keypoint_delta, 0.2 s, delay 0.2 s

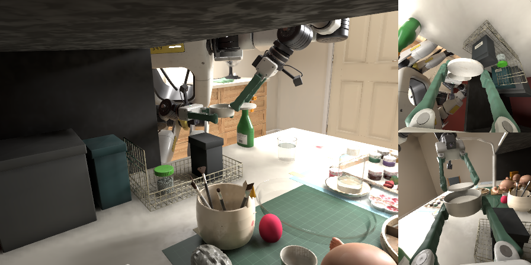R 69 192 888, 77 0 -63, -63 0 -77, 81. L 129 143 846, -56 78 28, -44 0 -90, 88. Camera 377, -1 27 96, 100 5 0

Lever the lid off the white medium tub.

R500502501491500489508501509 L553562479520506479481507470
